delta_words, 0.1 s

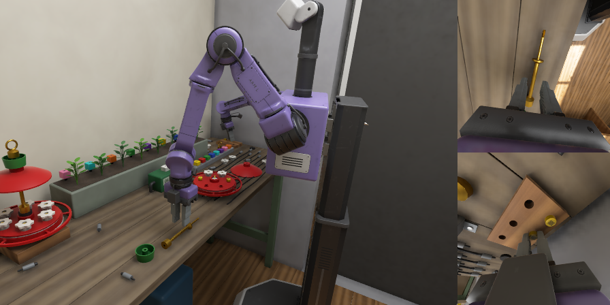R 47 546 1802, 29 95 10, -30 -1 96, 16. L -125 521 813, 0 100 0, 88 0 -48, 28. Base. Camera 1381, 2 33 94, 100 -5 0

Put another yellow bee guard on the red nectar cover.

R up 9 close 16 L right 0 B500500500
